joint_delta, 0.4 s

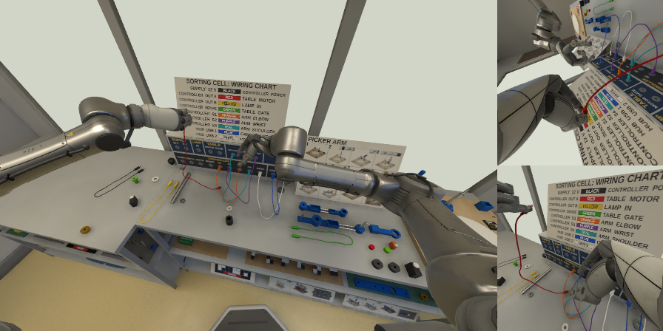R joints 52 43 -57 126 32 -64 98, 602 16 1087, 0 60 -80, 100 6 5, 17, tips 15 27 134, 16 74 135, 7 47 80, -11 44 71. L joints 46 73 -39 124 76 -26 -70, 684 202 1210, 92 -22 -33, 25 96 6, 0, tips 17 -42 134, 17 -62 136, 7 -49 68, -11 -47 60. Torso joints 797. Base. Camera 138 -1 1499, 72 -3 -70, -3 -100 0

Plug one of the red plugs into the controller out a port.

R488468501451500526506499t500500500i499500500m500500500r500500500 L534442565520293415691500t503468485i507534482m500500500r500500500 B500500500
